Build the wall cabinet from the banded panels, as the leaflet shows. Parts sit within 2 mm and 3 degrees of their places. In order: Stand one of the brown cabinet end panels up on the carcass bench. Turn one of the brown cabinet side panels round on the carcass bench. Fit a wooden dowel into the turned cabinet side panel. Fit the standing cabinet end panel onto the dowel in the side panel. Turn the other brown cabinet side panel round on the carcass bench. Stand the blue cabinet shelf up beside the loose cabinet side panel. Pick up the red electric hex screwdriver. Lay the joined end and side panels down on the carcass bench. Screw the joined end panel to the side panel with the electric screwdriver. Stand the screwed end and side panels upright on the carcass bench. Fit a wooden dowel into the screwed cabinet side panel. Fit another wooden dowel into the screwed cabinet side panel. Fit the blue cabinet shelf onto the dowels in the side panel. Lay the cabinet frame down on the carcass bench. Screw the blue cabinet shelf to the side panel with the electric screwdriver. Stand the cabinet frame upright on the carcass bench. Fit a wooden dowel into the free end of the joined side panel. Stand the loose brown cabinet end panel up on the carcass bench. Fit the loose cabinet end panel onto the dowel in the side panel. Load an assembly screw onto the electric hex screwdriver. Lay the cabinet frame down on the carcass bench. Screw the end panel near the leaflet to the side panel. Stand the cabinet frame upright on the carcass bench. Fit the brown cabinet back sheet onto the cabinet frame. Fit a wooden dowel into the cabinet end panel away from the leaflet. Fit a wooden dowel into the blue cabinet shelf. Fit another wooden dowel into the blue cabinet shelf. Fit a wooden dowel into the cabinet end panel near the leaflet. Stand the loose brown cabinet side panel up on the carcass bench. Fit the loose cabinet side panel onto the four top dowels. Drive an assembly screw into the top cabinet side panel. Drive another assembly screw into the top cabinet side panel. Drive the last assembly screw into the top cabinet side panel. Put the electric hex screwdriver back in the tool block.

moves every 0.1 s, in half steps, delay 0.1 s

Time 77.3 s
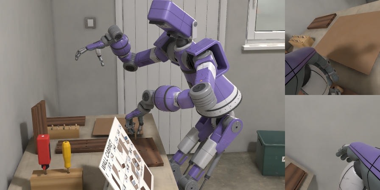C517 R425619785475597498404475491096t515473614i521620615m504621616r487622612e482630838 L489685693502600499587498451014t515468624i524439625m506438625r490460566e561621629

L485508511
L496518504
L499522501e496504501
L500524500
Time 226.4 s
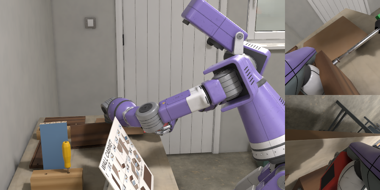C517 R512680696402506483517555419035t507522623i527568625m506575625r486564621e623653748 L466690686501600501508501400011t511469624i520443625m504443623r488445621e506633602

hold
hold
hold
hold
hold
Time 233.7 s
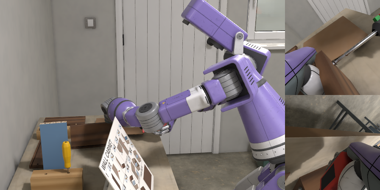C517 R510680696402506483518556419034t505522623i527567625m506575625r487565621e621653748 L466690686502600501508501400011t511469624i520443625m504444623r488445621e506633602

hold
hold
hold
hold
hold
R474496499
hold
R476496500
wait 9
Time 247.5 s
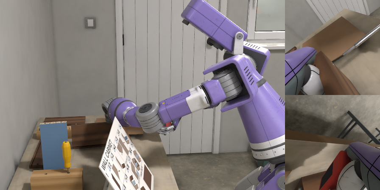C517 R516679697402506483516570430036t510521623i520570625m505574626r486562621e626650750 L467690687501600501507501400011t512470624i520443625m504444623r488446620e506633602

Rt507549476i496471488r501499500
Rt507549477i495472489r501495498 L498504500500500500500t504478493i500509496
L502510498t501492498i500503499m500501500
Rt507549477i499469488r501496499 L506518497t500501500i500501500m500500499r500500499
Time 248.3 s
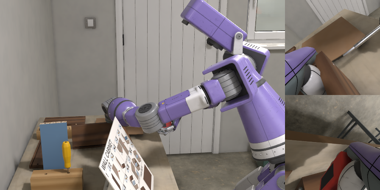C517 R516679697402506483517570430035t506521623i522569625m505574626r487565622e626650750 L467690686503600500507500400015t512472625i521441625m504443623r488444620e506633601

Lt502509499i500489500m500489501r500488501
R500500498t507549477r501496499 Lt503508499m500490501r500488500
Lt504505499m500493501r500491500
R504500500 L498504496
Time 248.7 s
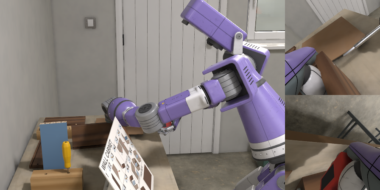C517 R516679697402506483517570430035t505522623i521569625m506575626r486565622e626650750 L467689686502600500507500400033t513480624i521431625m504432624r488433621e506633601

R520500504502500500500t507548477 L483500492500498504500t502500500m500498500
R535500509504502502500 L465494487499496508500t501499500m500499500
R532488527496512504500 L451488485501496512500t499497501
R519472548487522505500t507548478 L443484484501494514500t499497501
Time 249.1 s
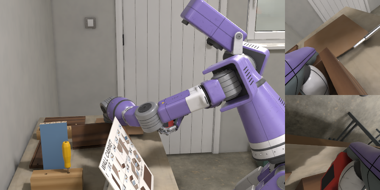C517 R520680698402506484516571431035t504522622i521569625m505575626r486566622e630648751 L463689685499600499508499400037t516481624i521429625m504429625r488429621e506632601

R505462557482526504500 L441484486499494512500
R496458558479528506500 L441484486499494512500
R492458560479528506500 L443484488499494512500
R490458557479528506500 L445486487499494512500
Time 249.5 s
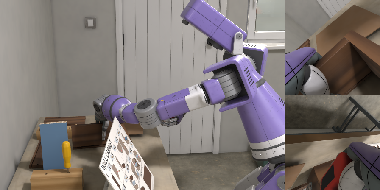C517 R522672711400501502499562421035t503522622i521569625m505575626r486566622e638642753 L450685681490599499513500401034t515478625i521429625m504429625r488429621e504630604

R490458557479528506500 L443484486497494514500
R490458557479528506500 L443484488497494514500
R490456559479528506500e517532470 L441484486499494514500
R490456557479528506500e511540465 L445486487499496512500
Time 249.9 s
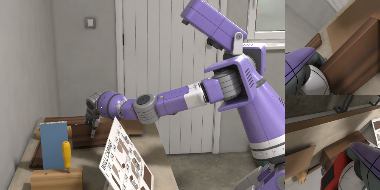C517 R520662724403499523479548415035t503522622i521569625m505575626r486566622e642643751 L437682678481598496517500402034t515478625i521429625m504429625r488429621e503626609

R490456557479528506500e503544464 L455488490499496510500
R490454557479530506500e494548461 L465490493499496510500
R493452552479530506500e486550458 L482496496
R498448546479528506500e476550457 L494498499
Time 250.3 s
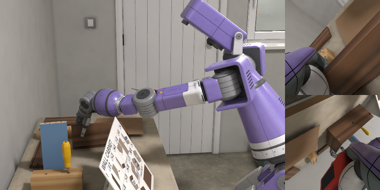C517 R518653738410501544459533415035t503522622i521569625m505575626r486566622e643652743 L426679676473596495520501402034t515478625i521429625m504429625r488429621e503622616

R500446540479528506500 L500500500
R502442538479528506500
R505438535481528506500
R507436531479530506500
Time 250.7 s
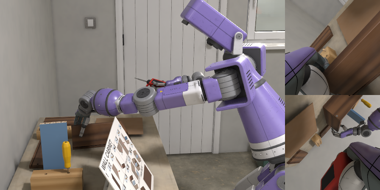C517 R518641749421506561440517422035t503522622i521569625m505575626r486566622e637662735 L425679676472596495521501402034t515478625i521429625m504429625r488429621e503622617

R507434529479530506500
R507434527481528506500e425516489
R509434527479528506500
R509434527480528504500
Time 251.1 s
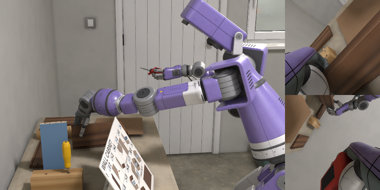C517 R521627756436513576424503435035t503522622i521569625m505575626r486566622e622667731 L426679676472596495521501402034t515478625i521429625m504429625r488429621e503622617

R507434529482528504500
R507432529481530506500e412474516
R507434527479530506500e412466518
R507436527479526506500e419458522
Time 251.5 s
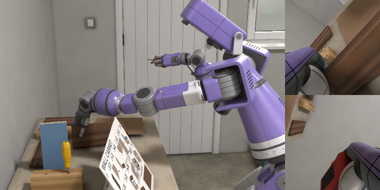C517 R523613763453524585412491454035t503522622i521568625m505575626r486566622e604664734 L426679676472596495521501402034t515478625i521429625m504429625r488429621e503622617

R506448523485520505500e438460520
R505464515490516503500
R503480506
hold
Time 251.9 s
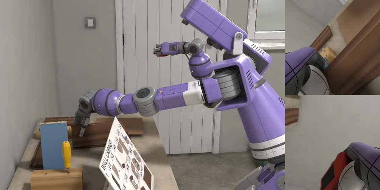C517 R525603768467534588406483471035t503522622i521568625m505575626r486566622e590655739 L426679676473596495521501402034t515478625i521429625m504429625r488429621e503622617

hold
hold
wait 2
R504498498
hold
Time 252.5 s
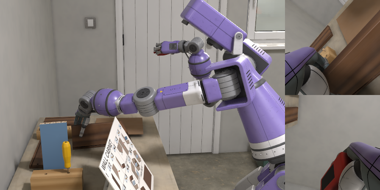C517 R525602768467534588406483472035t503522622i521568625m505575626r486566622e589655739 L426679676473596495521501402034t515478625i521429625m504429625r488429621e503622617

hold
hold
Lt500495500i500503500m500504500r500504500
Li500504500
Lt500495500i500504500m500505500r500504500
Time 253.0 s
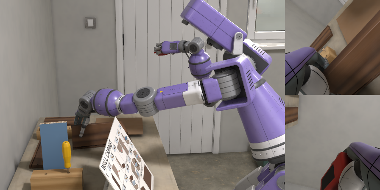C517 R526602768467534588406483472035t503522622i521568625m505575626r486566622e590655739 L426679676473596495521501402032t515477625i521430625m504430625r488429621e503622617

Lt499495500i500504500m500505500r500504500
Lt499495500i500504500m500504500r500504500
Lt500495500i500504500m500505500r500504500
Lt500495500i500504500m500505500r500504500
